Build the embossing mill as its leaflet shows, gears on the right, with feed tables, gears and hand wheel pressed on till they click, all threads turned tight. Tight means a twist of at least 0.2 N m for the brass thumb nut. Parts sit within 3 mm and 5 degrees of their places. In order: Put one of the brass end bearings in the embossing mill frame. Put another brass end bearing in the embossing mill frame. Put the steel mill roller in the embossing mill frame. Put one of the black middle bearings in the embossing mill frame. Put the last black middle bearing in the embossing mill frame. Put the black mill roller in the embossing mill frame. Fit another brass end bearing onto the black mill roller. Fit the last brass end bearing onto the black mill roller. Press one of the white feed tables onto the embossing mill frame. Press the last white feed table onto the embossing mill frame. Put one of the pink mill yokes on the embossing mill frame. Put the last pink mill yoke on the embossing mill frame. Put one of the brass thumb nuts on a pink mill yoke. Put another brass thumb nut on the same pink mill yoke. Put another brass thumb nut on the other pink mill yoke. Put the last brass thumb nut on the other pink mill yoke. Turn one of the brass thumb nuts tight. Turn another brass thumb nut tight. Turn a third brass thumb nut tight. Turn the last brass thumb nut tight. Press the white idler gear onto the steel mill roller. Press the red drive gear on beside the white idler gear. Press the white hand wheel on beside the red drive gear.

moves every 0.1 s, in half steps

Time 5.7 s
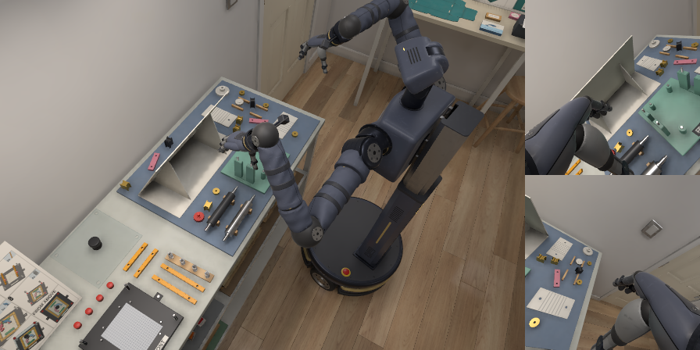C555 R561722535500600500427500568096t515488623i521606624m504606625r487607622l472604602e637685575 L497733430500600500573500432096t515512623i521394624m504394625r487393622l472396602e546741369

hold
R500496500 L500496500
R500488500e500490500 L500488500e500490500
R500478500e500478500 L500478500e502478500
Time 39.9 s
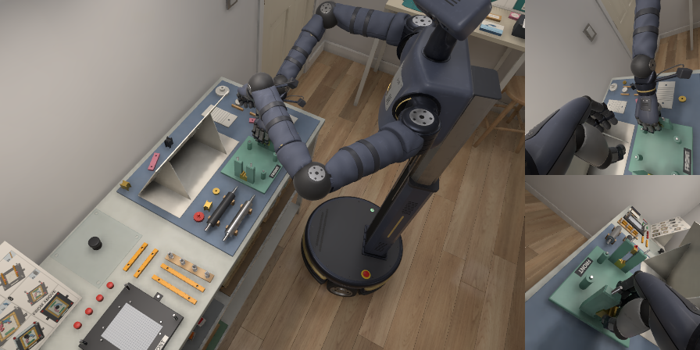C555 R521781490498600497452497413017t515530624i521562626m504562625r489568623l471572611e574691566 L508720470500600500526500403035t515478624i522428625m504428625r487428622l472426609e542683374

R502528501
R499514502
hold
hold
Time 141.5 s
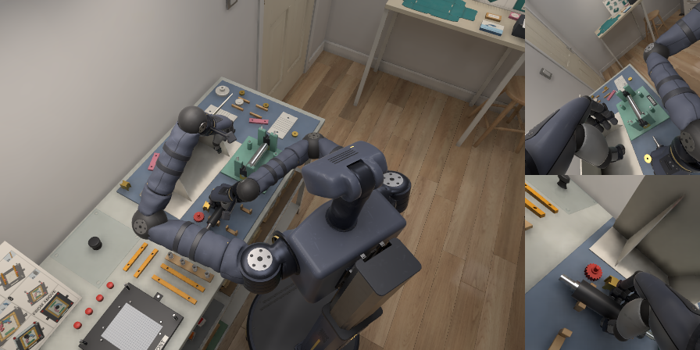C555 R478792415500600500413500550024t515526625i521565626m504566625r487567622l472568610e560749456 L483720432500600500452500412034t515477625i521428626m504429625r488428622l473426610e436727367

Rt504537484i499482493m500492496l500497499
Ri499481493m500491496r500495499
Rt504535485m500491497l500497499
Rr501494498
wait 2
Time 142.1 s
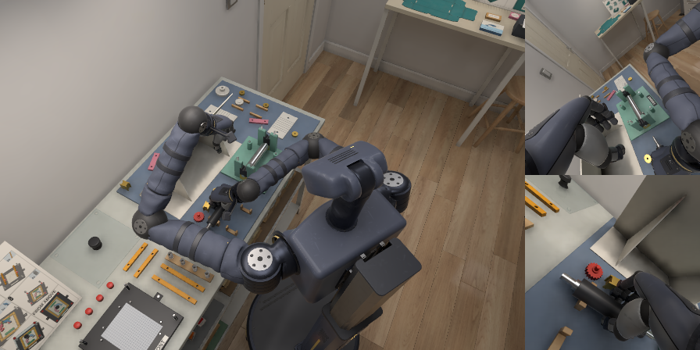C555 R478792415500600501413500549022t515528624i521565625m504566625r488567622l472569609e560749456 L483720432500600500452500412034t515477625i521428626m504429625r488428622l473426610e436727367

hold
hold
R500496500
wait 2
R501476498
R501454498e496472507
R500424500e490434513
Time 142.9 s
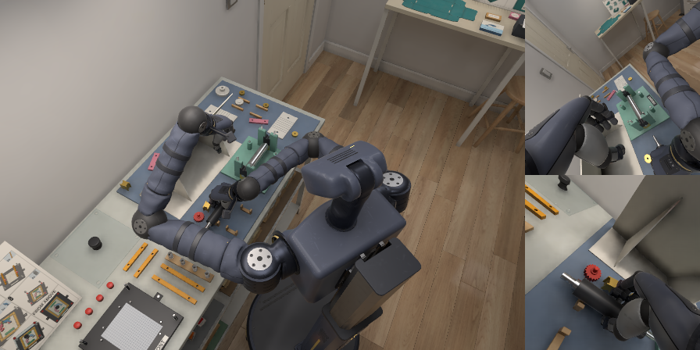C555 R478789415500600500413500549022t516529624i521565626m504566625r488567621l472566609e560747457 L483720432500600500452500412034t515477625i521428626m504429625r488428622l473426610e436727367

R500400500e488406514
R502384501e494378515
R506384506t501534486r500496499l500499500e503382511 Le500502500
R520398530e528418520
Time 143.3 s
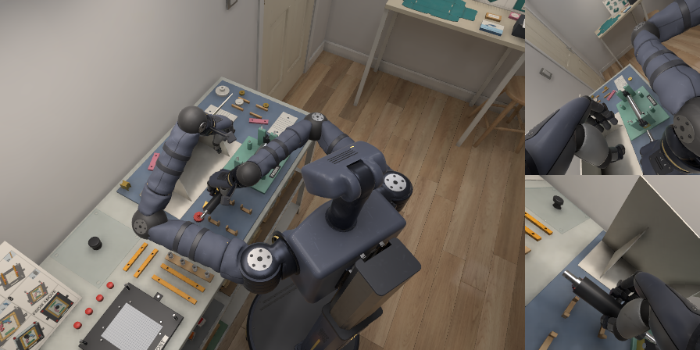C555 R478768415500600500413500550022t517529624i521565626m504566625r488566621l472566609e558725460 L483720432500600500452500412034t515477625i521428626m504429625r488428622l473426610e436728367

R535420556e551452531
R548450582e576482545
R554474595
R557490599
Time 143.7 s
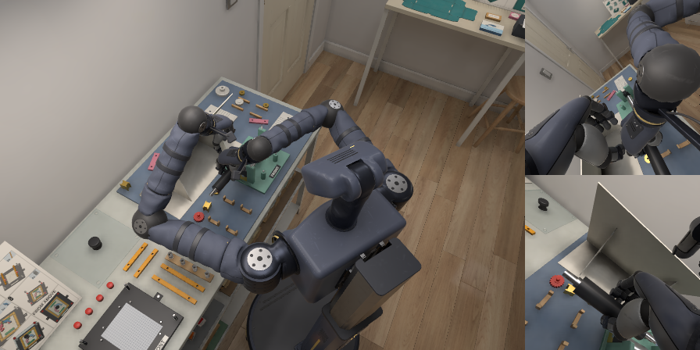C555 R486757428500600500413500550022t517529624i521565626m504566625r487566621l472565609e573720468 L483720432500600500452500412034t515477625i521428626m504429625r488428622l473426610e436727367

R556494596500498500500
R555494593t500534486i499480493r501495499
R557496594
R557494594501500498500
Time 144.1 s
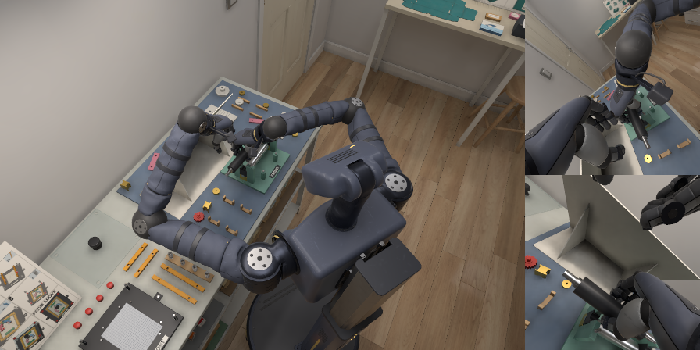C555 R499757452500600500413500549022t516529624i520566626m504566625r488566622l472565609e593724474 L483720432500600500452500412034t515477625i521428626m504429625r488428622l473426610e436728367

R553496592
R547514579
R537530560
R519536531
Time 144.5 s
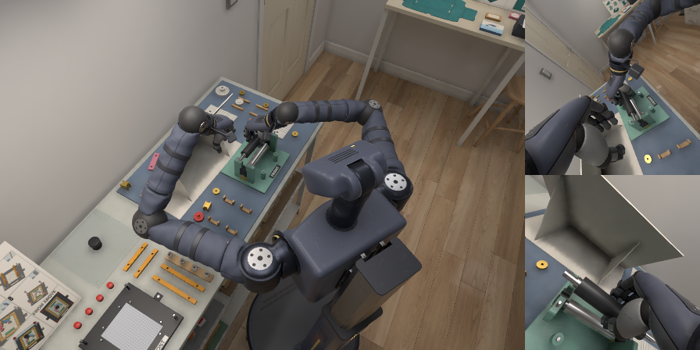C555 R509761469500600500413500549022t516529624i520566626m504566625r488566622l472565609e608728476 L483720432500600500452500412034t515477625i521428626m504429625r488428622l473426610e436728367

R506532510
R499518497
Rt500534486l501499500
hold
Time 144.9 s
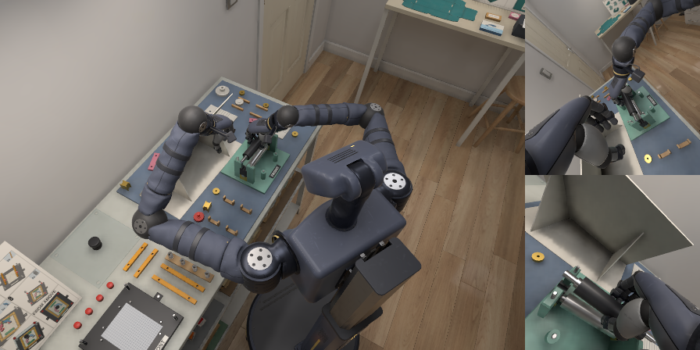C555 R509767470500600500413500549022t516529624i520566626m504566625r488566622l472565609e609731476 L483720432500600500452500412034t515477625i521428626m504429625r488428622l473426610e436728367

R502492497
hold
hold
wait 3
R502498497500496500500t499534486l499499500
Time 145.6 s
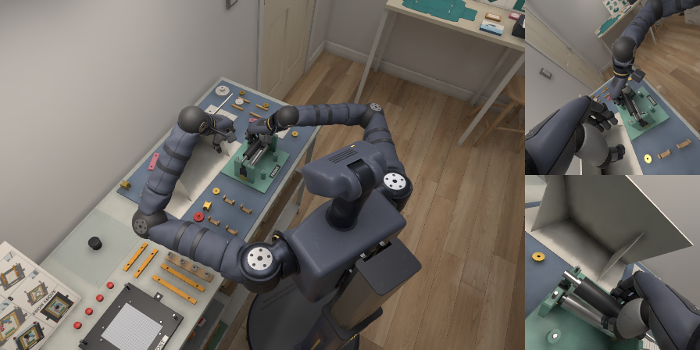C555 R509767470500600500413500549022t516529624i520566626m504566625r488566622l473565609e609731476 L483720432500600500452500412034t515477625i521428626m504429625r488428622l473426610e436728367

R502504497500492500500
R502512497500492500500
R501518498
R501522498
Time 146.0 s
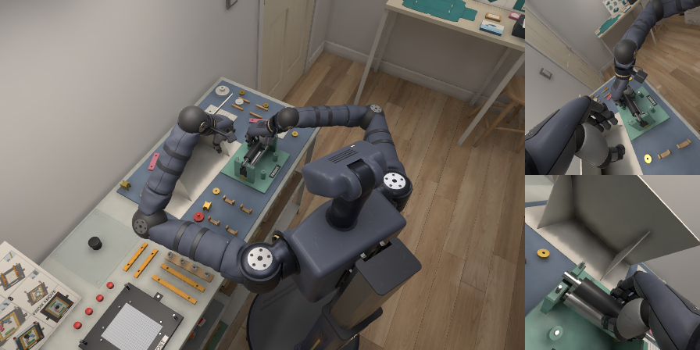C555 R510770470500600500411500545022t515529624i520565626m504566625r488566622l472565609e610733475 L483720432500600500452500412034t515477625i521428626m504429625r488428622l473426610e436728367

R501522498
R501512498
hold
hold
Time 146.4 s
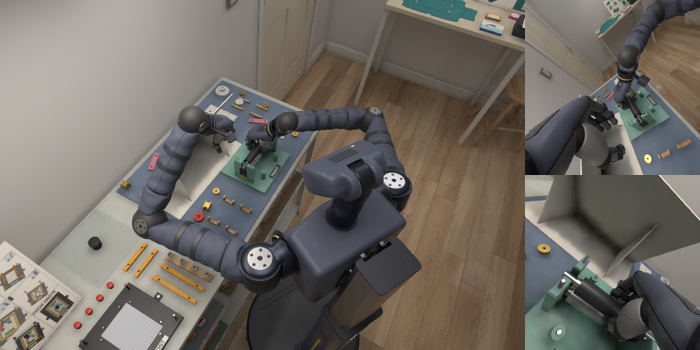C555 R510774470500600500411500545022t515529624i520565626m504566625r488566622l472565609e610735475 L483720432500600500452500412034t515477625i521428626m504429625r488428622l473426610e436728367

hold
R499494497
R499500497
R499504497
R501504498
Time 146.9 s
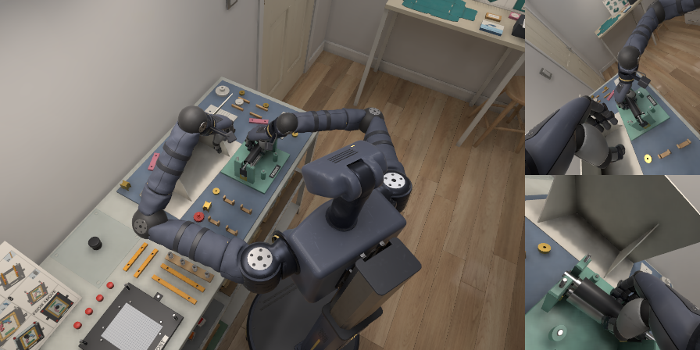C555 R509776470500600500411500545022t515529624i520565626m504566625r488566622l472565609e610736475 L483720432500600500452500412034t515477625i521428626m504429625r488428622l473426610e436728367

R501504498
R502504497
R502502497
R501500498
hold
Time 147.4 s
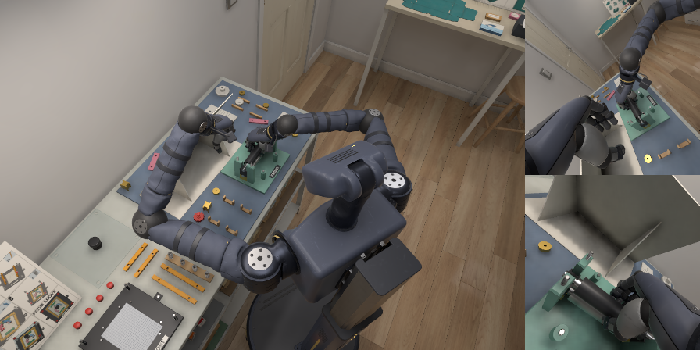C555 R509777470500600500411500545022t515529624i520565626m504566625r488566622l472565609e610737475 L483720432500600500452500412034t515477625i521428626m504429625r488428622l473426610e436728367

hold
R501498498
hold
hold
hold
hold
hold
hold
hold
hold
Rt499533486m501491497r500494498l500498500
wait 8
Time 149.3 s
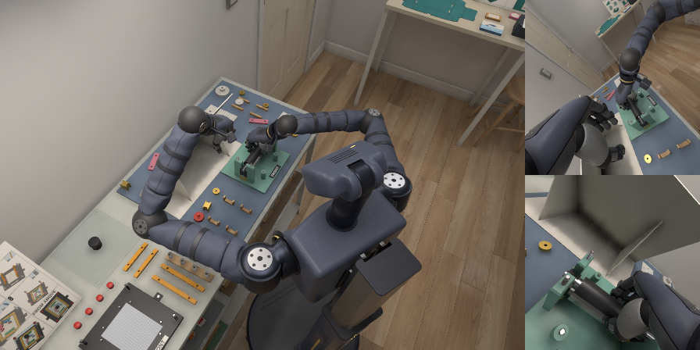C555 R509778470501600500411500545021t514529624i520565626m504566625r487566622l471565609e610737475 L483720432500600500452500412034t515477625i521428626m504429625r488428622l473426610e436728367

Rt500532486l501497500
hold
hold
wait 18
Rt501532487i501480493l500496499
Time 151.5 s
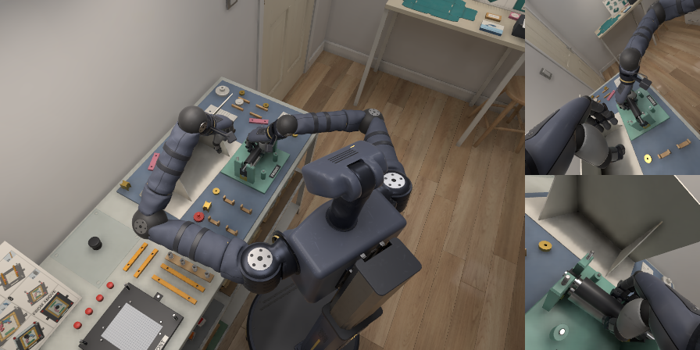C555 R509778470501600500411500545021t514529624i520565626m504565625r487566622l472565609e610737475 L483720432500600500452500412034t515477625i521428626m504429625r488428622l473426610e436728367

hold
hold
Ri498482494
hold
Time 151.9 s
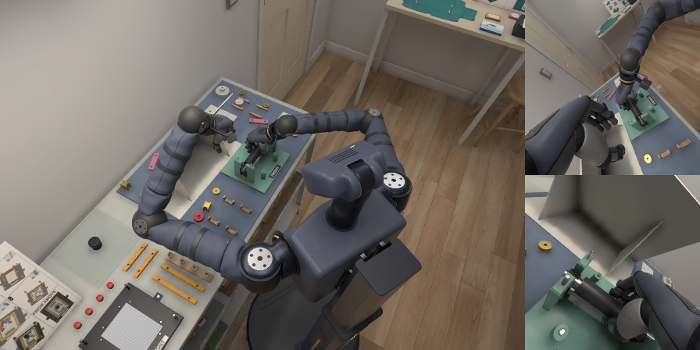C555 R509778470501600501411500545021t515529624i522565626m504565625r487566621l472564609e610737475 L483720432500600500452500412034t515477625i521428626m504429625r488428622l473426610e436728367

hold
hold
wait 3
Ri499481493r500495499l502496499
hold
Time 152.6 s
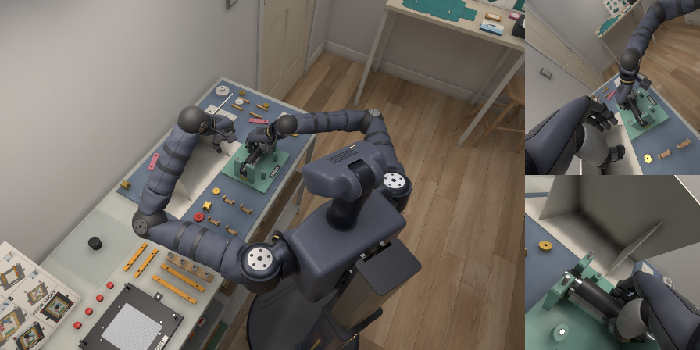C555 R509778470501600500411500545021t515529624i521565626m504565625r487566622l472564609e610737475 L483720432500600500452500412034t515477625i521428626m504429625r488428622l473426610e436728367

hold
Ri500481493l501497500
hold
hold
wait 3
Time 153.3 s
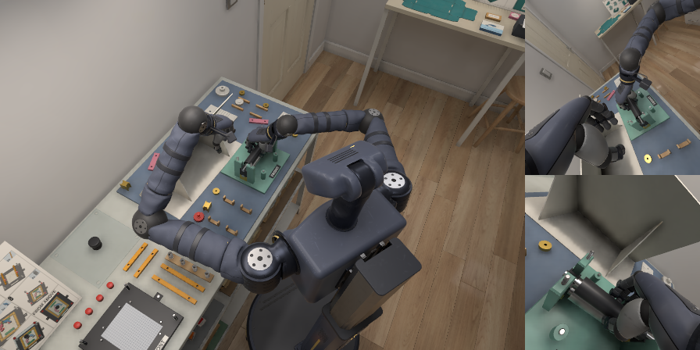C555 R510778470501600501411500545021t515529624i522565626m504565625r487566622l472564609e610737475 L483720432500600500452500412034t515477625i521428626m504429625r488428622l473426610e436728367

hold
hold
hold
hold
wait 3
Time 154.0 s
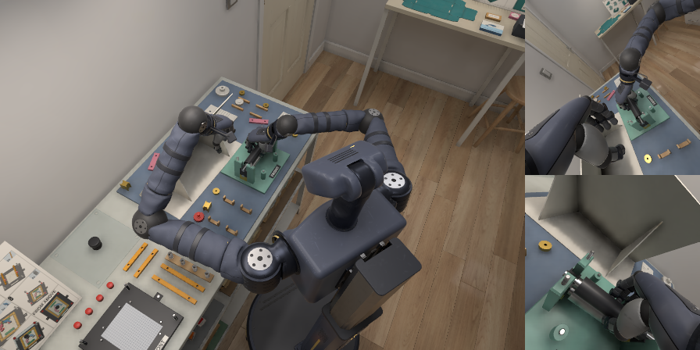C555 R509778470501600501411500545021t515529624i522565626m504565625r487566622l472564609e610737475 L483720432500600500452500412034t515477625i521428626m504429625r488428622l473426610e436728367

hold
hold
hold
hold
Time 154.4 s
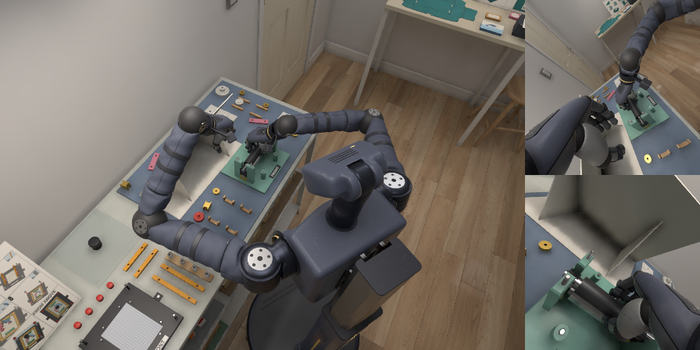C555 R509778470501600501411500545021t515529624i522565626m504565625r487566622l472564609e610737475 L483720432500600500452500412034t515477625i521428626m504429625r488428622l473426610e436728367

Rt502532487m500492497r501494498
hold
hold
hold
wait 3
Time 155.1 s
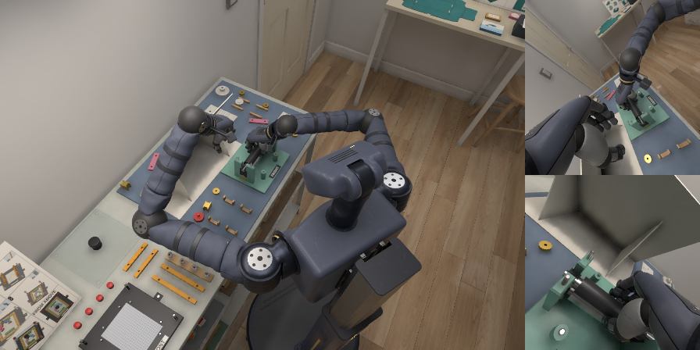C555 R509778470501600501411500545021t515529624i522565626m504565625r487566622l472564609e610737475 L483720432500600500452500412034t515477625i521428626m504429625r488428622l473426610e436728367

Rr500495498l502496499
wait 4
R501494498500500500500
hold
hold
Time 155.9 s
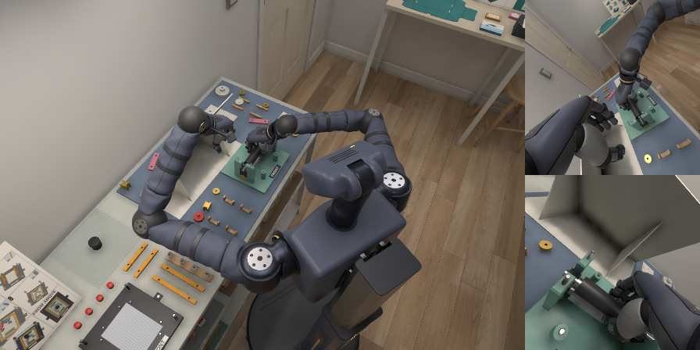C555 R509778470501600501410501544021t515529624i522565626m504565625r487566621l473564609e610737475 L483720432500600500452500412034t515477625i521428626m504429625r488428622l473426610e436728367

hold
hold
R501494498500500500500
hold
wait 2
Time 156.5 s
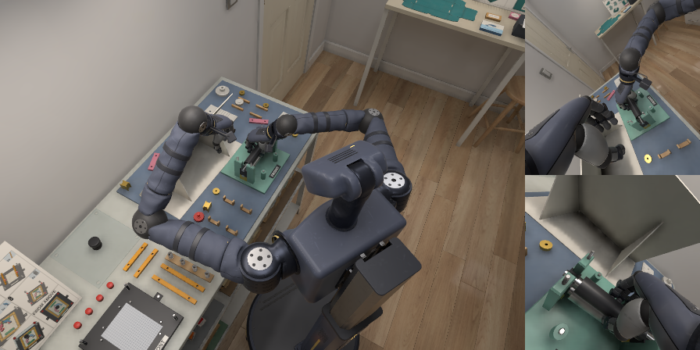C555 R509778470501600501410501544021t515529624i522565626m504565625r487566621l473564609e610737475 L483720432500600500452500412034t515477625i521428626m504429625r488428622l473426610e436728367

R501498498t501520494i499488496m500495498r501497499l500498500 L489498491
Rt500503500i500498500m500499500r500499500l500499500 L472498480
Rt500499500i500501500m500501500r500501500l500501500 L452498468
Rt500498500i500503500m500503500r500503500l500503500 L436498459
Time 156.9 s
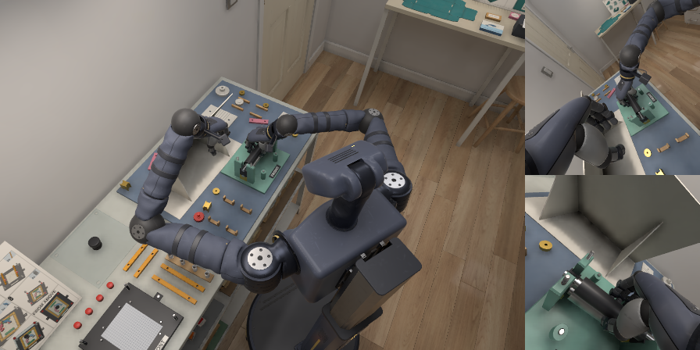C555 R509778470501600501410501544024t515527625i522566626m504566626r487567622l472564609e610737475 L477720428500600500452500412034t515477625i521428626m504429625r488428622l473426610e434729363

Rt500498499i500503499m500504499r500504500l500504500 L431498456498500499500e482504439
Rt500494500i500505500m500506500r500506500l500507500 L434500458e480492429
Rt500491500i499510500m500509500r500508500l500511500 L450500467e486488439
Rt500493500i499508500m500506500r500506500 L466498479e494496467
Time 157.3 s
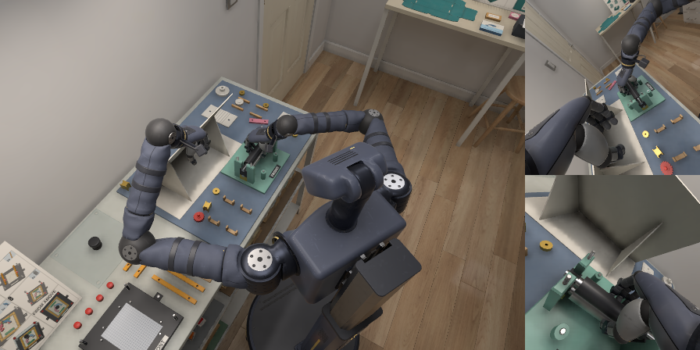C555 R510778469501600500410501544037t515521625i522573626m504573625r487573621l472573609e610737475 L464720420500600500452500412034t515477625i521428626m504429625r488428622l473426610e430728349

Ri499504500 L484496491
R502502501i500499500
R502484501499502502500
R500464500
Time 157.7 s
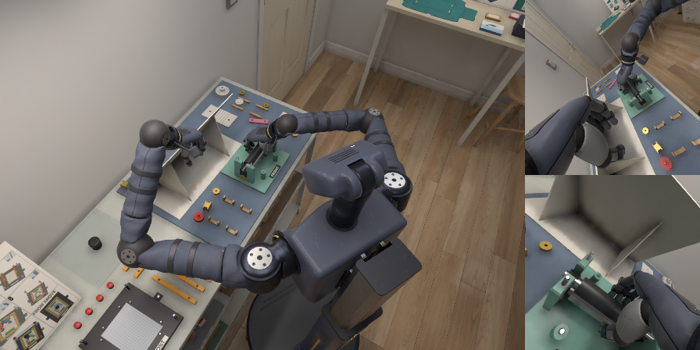C555 R510776470501600500411500545043t515518624i521576626m504576625r487576621l472578609e610736475 L462720419500600500452500412034t515477625i521428626m504429625r488428622l472426610e430728347

R493438492
R482424478
R461436455500498500500
R441456434500496500500
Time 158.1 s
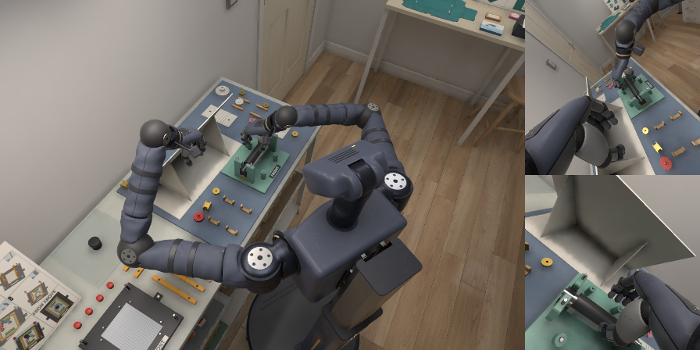C555 R506763465500600500411500545043t515518624i521576626m504576625r487577621l472578609e604730476 L462719418500600499452500412034t515477625i521428626m504429625r488428622l473426610e430728348

R430476421501496498500e406480491
R427490417501496498500e403480484
R428506416500494500500e409492478
R427516417499494502500e412502473
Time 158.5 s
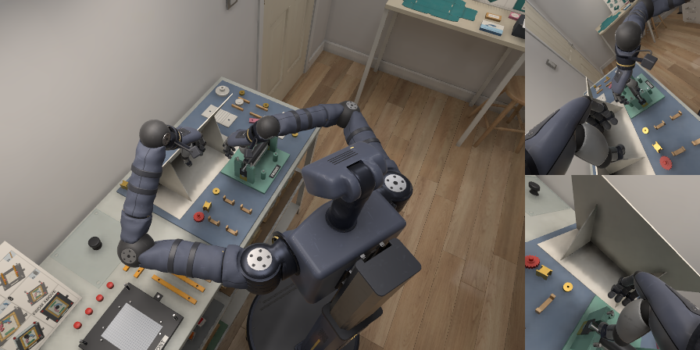C555 R492760450501600501409501542043t515518624i521576626m504576625r487577621l472578609e584727472 L462720418500600499452500412034t515477625i521428626m504429625r488428622l473426610e430728348

R431530419499496502500
R433542423499496502500
R434550426500496500500
R437554428500494500500 L500500500
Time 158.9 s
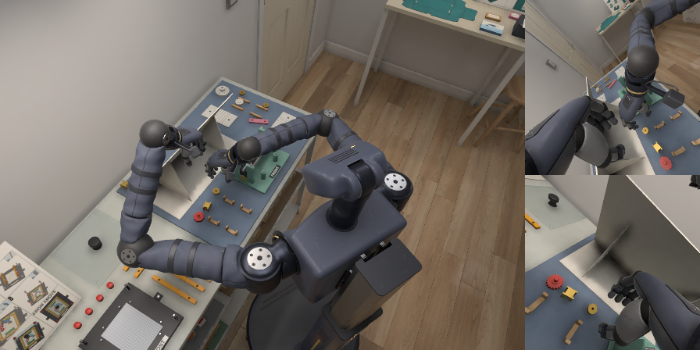C555 R476768431501600500408501539043t515518624i521576626m504576625r487577621l472578609e566731465 L462720418500600499452500412034t515477625i521428626m504429625r488428622l472426610e430728348

R443560433e439516458
R453560446501496503500e450514462
R470552467e473516478
R489544487
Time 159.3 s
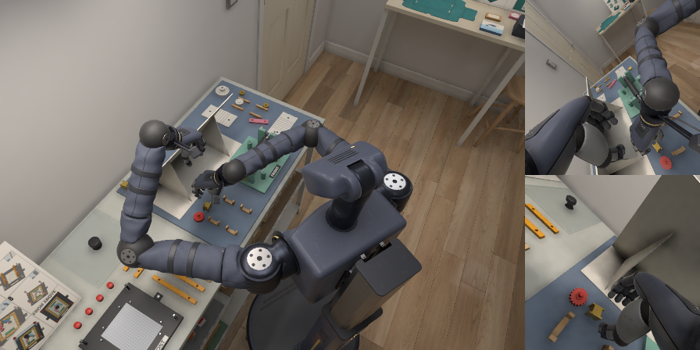C555 R465781419501600500407500536043t515518624i521576626m504576625r487577621l472578609e555734457 L462720418500600500452500412034t515477625i521428626m504429625r488428622l473426610e430728348

R499524497
R502508501
hold
hold
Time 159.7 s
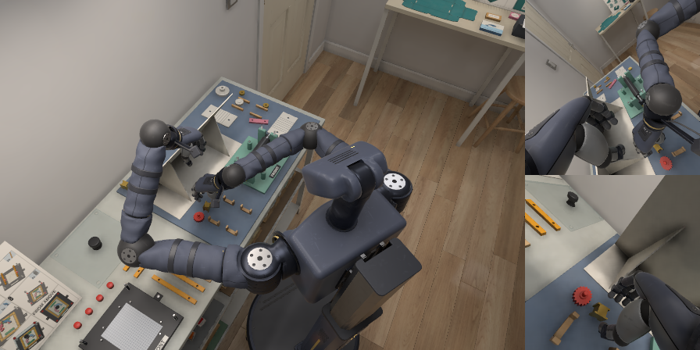C555 R465784419500600500407500536043t515518624i521576626m504576625r487577621l472578609e555736456 L462719418500600500452500412034t515477625i521428626m504429625r488428622l472426610e430728348

hold
hold
R501500503
hold
hold
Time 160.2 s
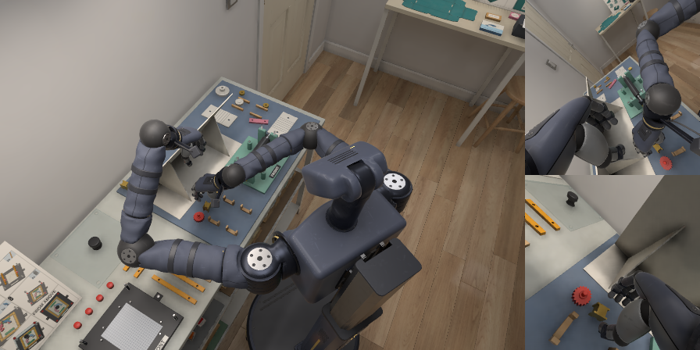C555 R465784419500600500407500536043t515518624i521576626m504576625r487577621l472578609e556736456 L462720418500600500452500412034t515477625i521428626m504429625r488428622l472426610e430728348

hold
R499512497500498500500t500502500i500498500r500495500l500496500
R499524497500496500500t500510499i499493499m500498500
R499530497500496500500t500503500i500496500m500497500r500497500
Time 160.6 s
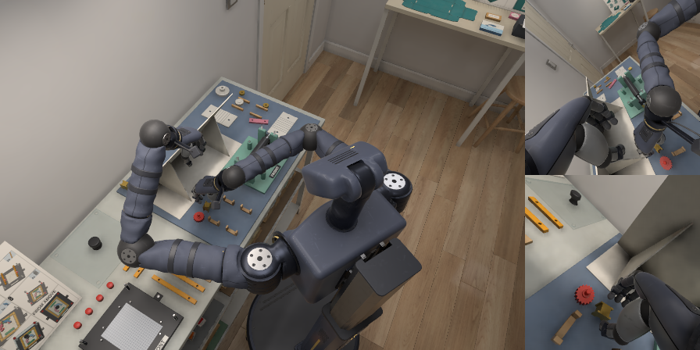C555 R465787419500600500406500534035t515523624i521571625m504575625r487572621l472574609e556738456 L462720418500600500452500412034t515477625i521428626m504429625r488428622l472426610e430728348

R498526499t500508499i500495499r500499500
R501516498t501519496i500490498m500494499
Rt500502500i500499500m500499500
R500500500t500493501i500504501m500499500
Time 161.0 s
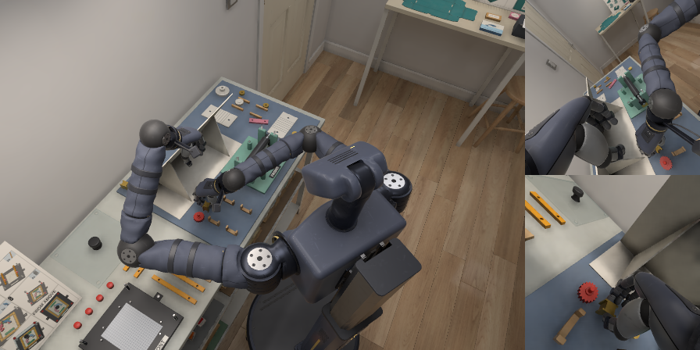C555 R465790419500600500406500534023t515531623i521567625m504571625r487572621l472574609e556740456 L462720418500600500452500412034t515477625i521428626m504429625r488428622l473426610e430728348

Rt500488502i500506501
Rt500500501i500497500m500497500r500496500l500495500
Rm500496500r500495500
Rt500506500i500495500m500496500r500495500l501495500
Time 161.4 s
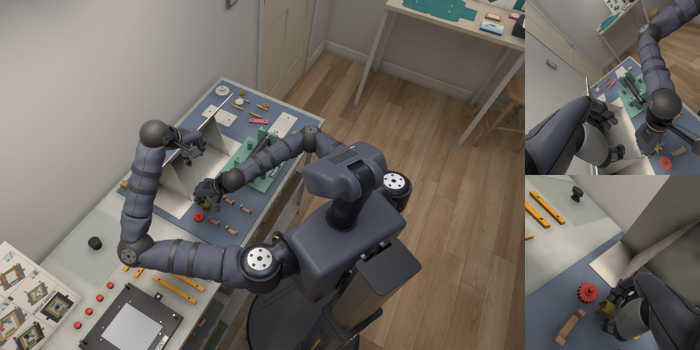C555 R465790419500600500406500534025t515527625i521566625m504568625r487568621l472569609e556740456 L462720418500600500452500412034t515477625i521428626m504429625r488428622l473426610e430728348

Rt500505500i500495500m500496500r500495500l501495500
Rt500505500i500495500m500496500r500495500l500495500
Ri500499500m500496501r500495500l500495500
Rt499500500i500501500m500496501r500495500l500495500
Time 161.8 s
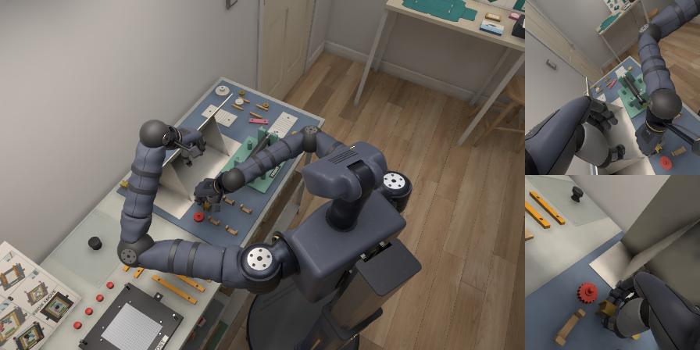C555 R465790419500600500406500534019t515530625i521564626m504564626r487562622l472563609e556740456 L462720418500600500452500412034t515477625i521428626m504429625r488428622l472426610e430728348

Rt500503499i500497499m500500499r500496500
Rt500508498i500494499m500499499
Rt501512496i500493498m500499498
Rt501512496m500498499
